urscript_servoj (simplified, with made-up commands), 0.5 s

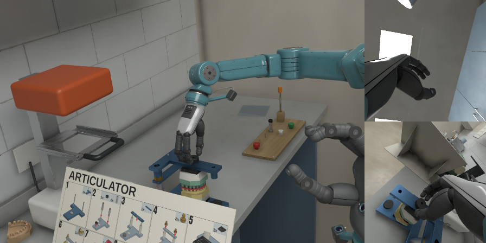R joints 68 70 -60 93 99 -63 -31, 495 -357 1069, -1 -1 -100, 67 74 -1, 34, tips 15 22 125, 24 71 126, 6 72 125. L joints 0 8 -1 138 6 25 -5, 384 216 1344, 85 -7 52, 53 9 -84, 36, tips 15 -21 124, 24 -72 126, 6 -72 125. Torso joints 386. Base. Camera 548 677 1600, -3 -92 -38, -99 8 -11
right: servoj([1.1891, 1.2148, -1.0556, 1.6230, 1.7316, -1.1016, -0.5352])
right: rq_move(165)
right: set_thumb([0.015, 0.022, 0.125])
right: set_index([0.024, 0.071, 0.126])
right: set_middle([0.006, 0.072, 0.125])
left: servoj([0.0006, 0.1481, -0.0188, 2.4044, 0.1002, 0.4415, -0.0950])
left: rq_move(159)
left: set_thumb([0.015, -0.021, 0.124])
left: set_index([0.024, -0.072, 0.126])
left: set_middle([0.006, -0.072, 0.125])
set_torso([0.386])
set_base([0.000, 0.000, 0.0000])

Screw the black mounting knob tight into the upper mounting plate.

right: servoj([1.3332, 0.8595, -1.0420, 1.0335, 1.8964, -1.7636, -1.5894])
right: rq_move(164)
right: set_middle([0.006, 0.071, 0.125])
left: rq_move(158)
left: set_middle([0.006, -0.073, 0.124])
set_base([0.000, 0.000, -0.0002])
